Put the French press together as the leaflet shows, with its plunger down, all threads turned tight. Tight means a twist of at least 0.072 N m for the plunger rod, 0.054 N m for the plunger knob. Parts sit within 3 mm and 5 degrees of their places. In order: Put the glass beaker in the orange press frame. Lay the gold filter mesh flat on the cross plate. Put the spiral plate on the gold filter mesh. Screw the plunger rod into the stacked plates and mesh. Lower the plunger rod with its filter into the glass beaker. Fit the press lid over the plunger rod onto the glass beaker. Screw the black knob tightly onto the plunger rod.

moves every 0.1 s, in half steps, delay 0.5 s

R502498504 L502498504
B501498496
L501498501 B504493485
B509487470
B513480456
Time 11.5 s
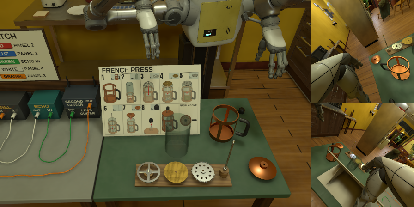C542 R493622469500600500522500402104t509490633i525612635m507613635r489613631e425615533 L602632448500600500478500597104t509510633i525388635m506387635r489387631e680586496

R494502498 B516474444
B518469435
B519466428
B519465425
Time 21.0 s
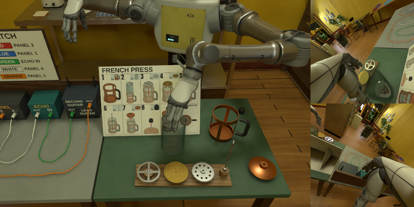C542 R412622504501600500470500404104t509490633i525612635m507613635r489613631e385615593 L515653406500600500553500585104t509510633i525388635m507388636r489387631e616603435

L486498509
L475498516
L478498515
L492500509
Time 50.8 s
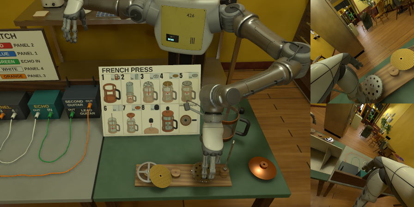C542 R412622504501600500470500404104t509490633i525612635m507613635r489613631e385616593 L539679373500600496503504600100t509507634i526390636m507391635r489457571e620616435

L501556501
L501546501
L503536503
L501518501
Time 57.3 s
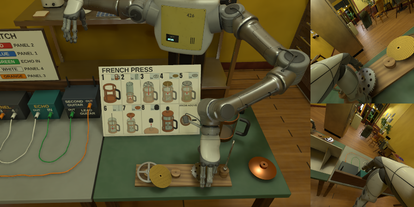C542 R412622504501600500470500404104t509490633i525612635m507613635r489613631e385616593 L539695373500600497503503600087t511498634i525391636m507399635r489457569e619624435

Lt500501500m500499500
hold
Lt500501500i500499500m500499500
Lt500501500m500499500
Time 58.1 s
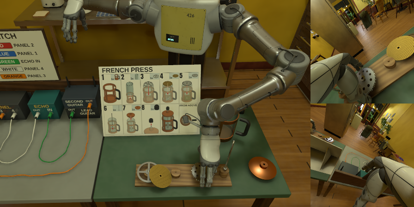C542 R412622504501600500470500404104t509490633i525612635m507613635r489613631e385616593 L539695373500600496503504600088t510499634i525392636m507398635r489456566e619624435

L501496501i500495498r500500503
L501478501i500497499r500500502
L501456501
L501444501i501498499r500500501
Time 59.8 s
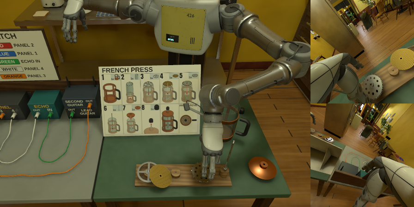C542 R412622504501600500470501404104t509490633i525612635m507613635r489613631e385615593 L539679373500600496503504600098t509507634i525395637m507390635r489456571e620616435

L503536503
L501518501
hold
L501498501
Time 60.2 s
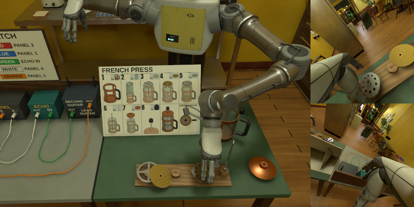C542 R412622504501600500470500404104t509490633i525612635m507613635r489613631e385615593 L539688373500600497503503600098t509507634i525395637m507390635r489456571e619622435

Lt500498500i500494498m500502500
Lt501495500i500497498m500505500
Lt501492500i501501498m500508500
Lt502491500i501504498m500510500
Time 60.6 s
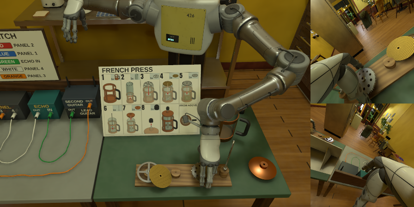C542 R412622504501600500470500404104t509490633i525612635m507613635r489613631e385616593 L539695373500600497503503600098t509507634i525395637m507390635r489456571e619624435

Lt501496500m500505500
Li500501499m500504500
Lt500501500i500503500m500499500
Lt500495501m500502500
Lt500491501i500504501m500503500r500500497
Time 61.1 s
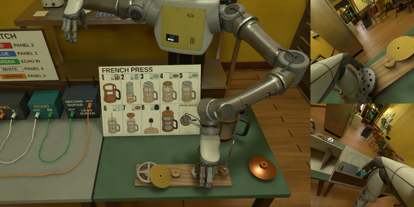C542 R412622504501600500470500404104t509490633i525612635m507613635r489613631e385616593 L539695373500600496503504600088t510501634i525396637m507397635r489456571e619624435

Lt501491501
Lt500492500r500500497
Lt500493500r500500497
Lt500493500i499504500r500500497
Lt500493500r500500497
Lt500493500r500499497
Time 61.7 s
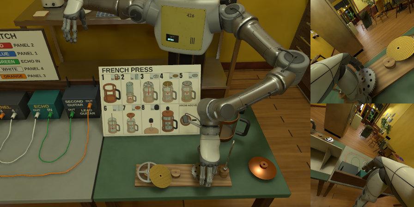C542 R412622504501600500470500404104t509490633i525612635m507613635r489613631e385616593 L539695373500600496503504600083t511498634i526400635m507399635r489456571e619624435

L501496501
L493476502
L475456502t500493501r500499499
L439458502
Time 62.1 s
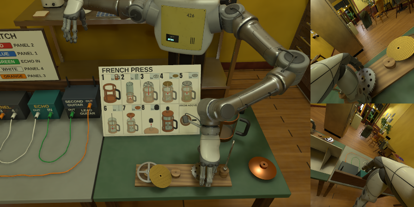C542 R412622504501600500470500404104t509490633i525612635m507613635r489613631e385616593 L539695373500600496503504600082t511498634i526400636m507399635r489456566e619624435

L408474501
L391484502
L390486501
L394486502t500493500
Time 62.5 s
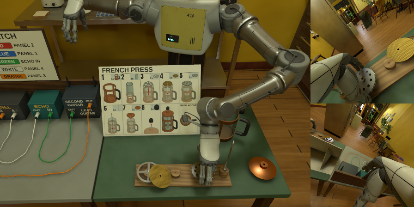C542 R412622504500600500470500404104t509490633i525612635m507613635r489613631e385615593 L537690373500600497503503600082t511498634i525400635m507399635r489455564e617622434

L401486503t500493500
L414488504t500493500
L425488503t500493501
L442492502t500493501
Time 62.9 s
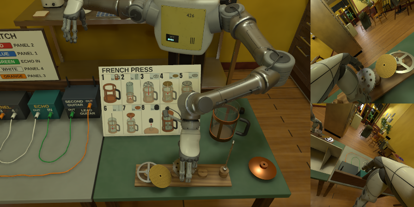C542 R412622504500600500470501404104t509490633i525612635m507613635r489613631e385615593 L518687373500600497503503600082t511498634i525400635m507399635r489455563e604622431

L456492501t500493501
L477496501t499493500
L490496502t499493500
Lt499493500i500503500
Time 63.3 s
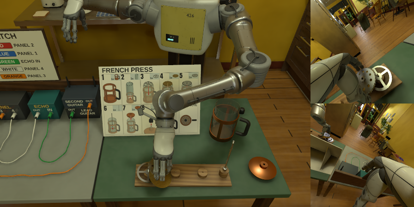C542 R412622504500600500470501404104t509490633i525612635m507613635r489613631e385615593 L496684373500600497503503600082t511498634i525400635m507399635r489455563e579622430

Lt499493500
Lt499493500
Lt499493501
Lt499493501i500504501
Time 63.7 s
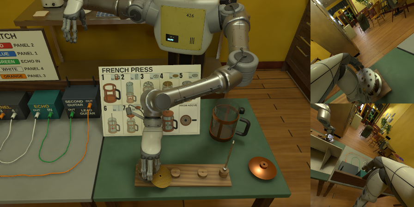C542 R412622504501600500470500404104t509490633i525612635m507613635r489613631e385615593 L489684373500600497503503600082t511498634i525400635m507399635r489455563e573621431

Lt499493501
L503500500t499491500i500505501m500504500
L503512500t499490500m500505500r500499499
L504526501t499489500i499505500r500499498
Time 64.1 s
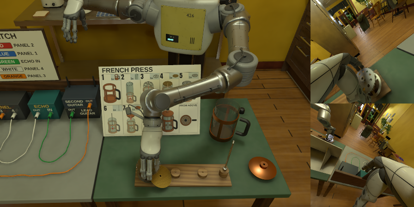C542 R412622504501600500470500404104t509490633i525612635m507613635r489613631e385615593 L489684373500600497503503600082t511498634i526400635m507399635r489455563e573621431

L503528503t499490500r500499498
L501520501t499490500
L501510501t499490501r500500499
Lt499490501m500505500
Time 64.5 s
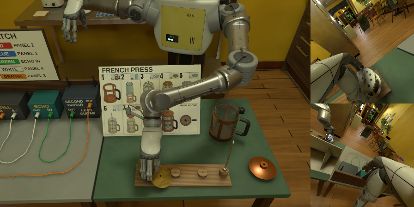C542 R412622504501600500470500404104t509490633i525612635m507613635r489613631e385615593 L489684373500600496503504600082t511498634i526400636m507399635r489455563e573621431

Lt499490501
Lt499489500
Lt499489500
L504492501t499489500
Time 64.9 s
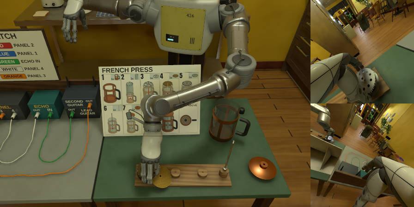C542 R412622504501600500470501404104t509490633i525612635m507613635r489613631e385615593 L489690373500600497503503600082t511498634i526400635m507400635r489453561e572624431

L511472502t499490500e507498498
L524456503t499490500e525486496
L560466502t499490500e558486492
L592488502t499490501
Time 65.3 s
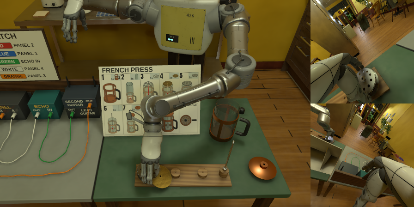C542 R412622504501600500470500404104t509490633i525612635m507613635r489613631e385615593 L489690373500600497503503600082t511498634i526400635m507400635r489454560e572625431

L611504502t499490501
L612506500t499489501
L612508500t499489500
L608506502t499489500
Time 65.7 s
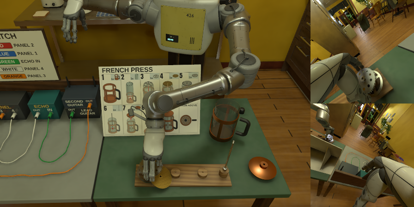C542 R412622504501600500470501404104t509490633i525612635m507613635r489613631e385615593 L493684373500600496503504600082t511498634i526400635m507400635r489454560e575623431

L599506503t499490500
L589506502t499490500
L569512500t499490500
L552520501t499490500
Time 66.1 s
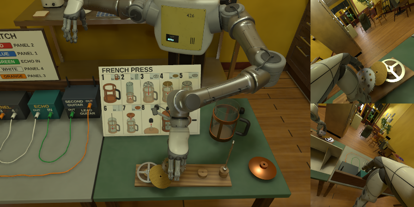C542 R412622504501600500470500404104t509490633i525612635m507613635r489613631e385615593 L515685373500600496503504600082t511498634i526400635m507400635r489454560e595621430

L528526501t499490501
L510526501t499490501
L501520501t499489501
L501512501t499489500
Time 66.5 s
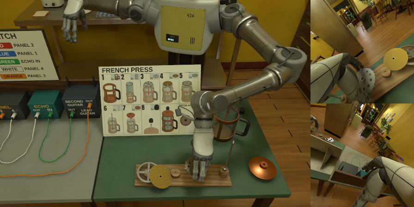C542 R412622504501600500470500404104t509490633i525612635m507613635r489613631e385616593 L536687373500600496503504600082t511498634i526400635m507400635r489454560e617620434

L501508501t498490500
L501506501t498490500
L501504501t498490500
Lt498490500
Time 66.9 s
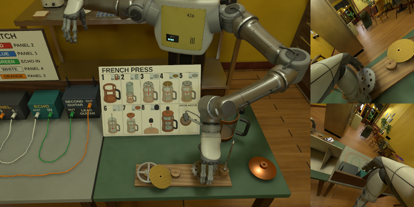C542 R412622504501600500470501404104t509490633i525612635m507613635r489613631e385616593 L539693373500600497503503600082t511498634i526400635m507400635r489454560e619623435

Lt498490500
Lt498490500
Lt498490500
Lt498490500
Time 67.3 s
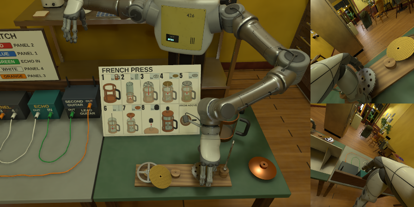C542 R412622504501600500470500404104t509490633i525612635m507613635r489613631e385616593 L539694373500600497503503600082t511498634i526400635m507400635r489454560e619624435

Lt498490501
Lt498490501
L503500503t499492500i500504500m500504500
Lt500497500i500501500m500501500
Lt500500499i500499500m500499500
Lt500501500
Li500499500m500499500
Lt500501500i500499500m500499500
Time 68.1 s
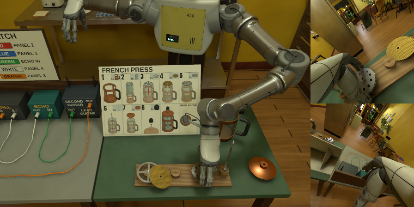C542 R412622504501600500470500404104t509490633i525612635m507613635r489613631e385616593 L539694373500600496503503600082t511498634i526400635m507400635r489454560e619624435

Lt500503500i500497500m500497500
Lt499506500i500494500m500494500r500501503
Lt499506500i500494500m500494500r500502506
Lr500503507
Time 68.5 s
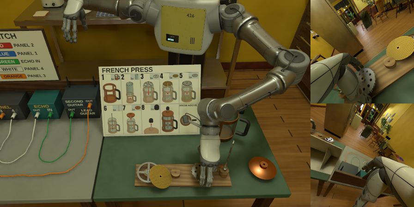C542 R412622504501600500470500404104t509490633i525612635m507613635r489613631e385616593 L539695373500600496503504600084t511499633i526399635m507398635r489454560e619624435

Lr500502507
Lr500501505
L501494501t500501500i500499500m500499500
L501476501
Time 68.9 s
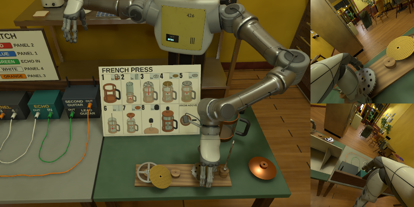C542 R412622504501600500470500404104t509490633i525612635m507613635r489613631e385616593 L539695373500600496503504600094t510504634i526394635m507394636r489454562e619624435

L497456500500500503500m500499500r500500501
L474454496502504510500
L449466492503508518500
L430482489502512525500
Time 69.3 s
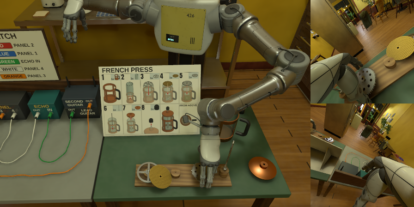C542 R412622504501600500470500404104t509490633i525612635m507613635r489613631e385616593 L539694373500600497503503600099t509507633i526391635m507391635r489457570e619624435

L421492486502514528500
L426496487505512528500
L431494490503510527500
L439494491503510524500e469534496
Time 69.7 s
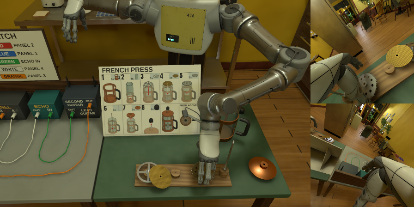C542 R412622504501600500470500404104t509490633i525612635m507613635r489613631e385616593 L533686372493600498506503600101t509507633i526391635m507391635r489457571e618621434

L449496492503508521500e470536498
L460498494501506517500
L470496495501506514500
L483496498
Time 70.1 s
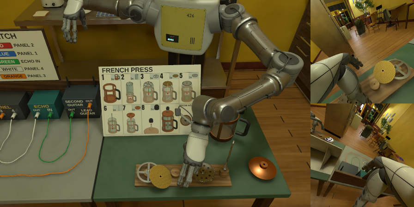C542 R412622504501600500470501404104t509490633i525612635m507613635r489613631e385616593 L517685370475597502514502599101t509507633i526391635m507391635r489457571e611626433

L494498500
hold
L501500501
hold
